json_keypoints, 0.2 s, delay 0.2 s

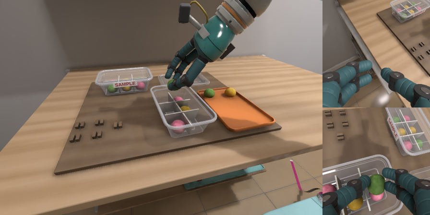R 479 -126 94, 32 51 -80, 94 -27 20, 18, tips 0 -18 146, 12 17 147, -12 19 147. L 433 302 171, 54 -37 -75, -57 -82 -1, 12, tips 0 15 146, 12 -14 147, -12 -14 147. Base. Head -14 36. Camera 192 -22 233, 78 -20 -59, -25 -97 0
{"right": {"points": [440.2, -186.6, 190.4, 460.6, -120.6, 90.5, 496.5, -131.0, 98.3], "thumb": [0.0, -17.5, 145.8], "index": [11.5, 16.7, 146.5], "middle": [-11.5, 18.9, 146.9]}, "left": {"points": [368.1, 345.7, 261.8, 424.2, 288.3, 171.1, 442.7, 315.0, 171.5], "thumb": [0.0, 15.4, 145.5], "index": [11.5, -14.3, 146.6], "middle": [-11.5, -14.0, 146.8]}, "base": [0.0, 0.0, 0.000], "head": [-0.249, 0.630]}

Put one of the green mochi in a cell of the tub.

{"right": {"points": [448.4, -164.3, 176.3, 466.3, -96.6, 77.2, 501.1, -104.8, 84.6], "thumb": [0.0, -16.5, 145.6], "index": [11.5, 16.4, 146.4], "middle": [-11.5, 17.3, 146.5]}, "left": {"points": [367.9, 345.7, 261.8, 424.0, 288.2, 171.2, 442.5, 314.9, 171.6], "thumb": [0.0, 14.7, 145.6], "index": [11.5, -13.6, 146.7], "middle": [-11.5, -13.2, 146.7]}, "base": [-0.2, 0.0, 0.000], "head": [-0.250, 0.627]}
